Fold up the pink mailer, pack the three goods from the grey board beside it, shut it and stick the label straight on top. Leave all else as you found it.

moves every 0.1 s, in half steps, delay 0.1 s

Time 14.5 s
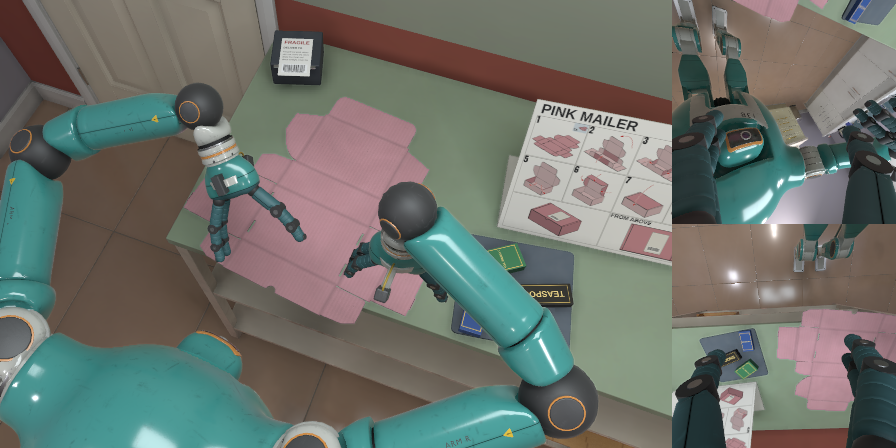C564 R521726337500600501406500535126t500425646i512574647m488574647e568696285 L467726352536562430589455505126t500575645i512426647m488426647e376714387

L528422505420468486500e472554495
L524420529415466490500e471558493
L521420555411464492500e471558490
L515428585407464495500e469558486
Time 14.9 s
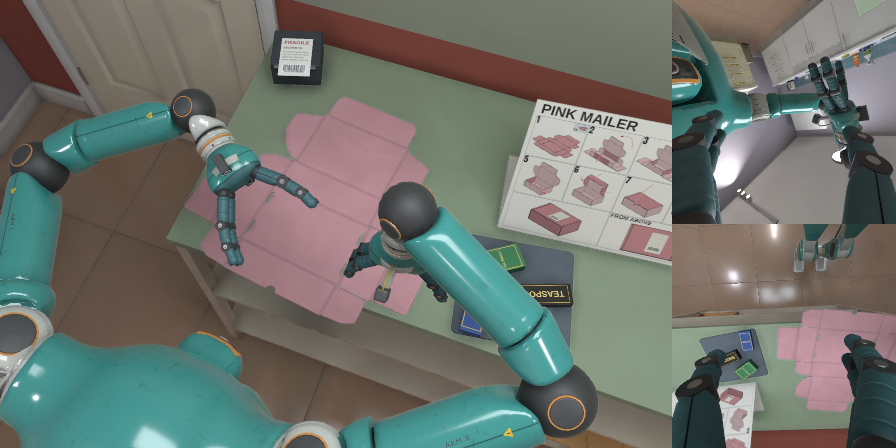C564 R521727337500600501406500535126t500425646i512574647m488574647e568696285 L474708352558510419579465551126t500575645i512426647m488426647e370725386

L508444612402464499500e468558483
L504464636398464503500e467556480
L501492655397462510500e469554479
L496522666396464514500e469548479
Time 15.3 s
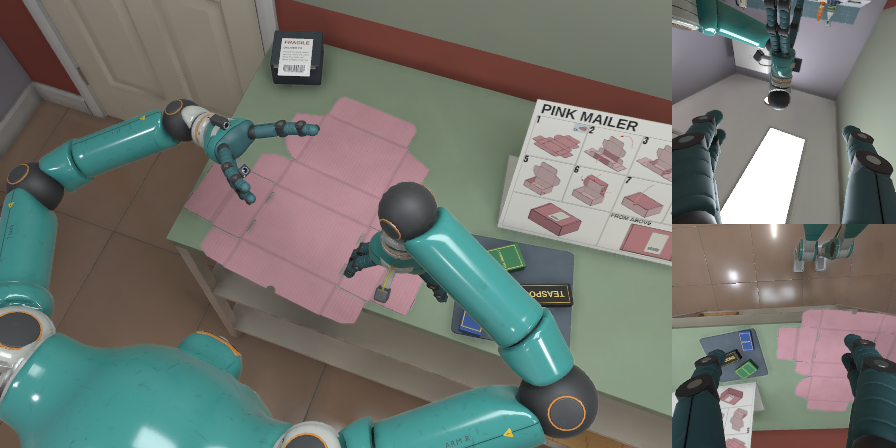C564 R521727337500600501406500535126t500425646i512574647m488574647e568696285 L477694376577460450560516579126t500575645i512426647m488426647e363737383

L496556669396464518500e475540480
L501586658399466523500e481530485
L505604634407470526500e491516492
L509620610415474532500
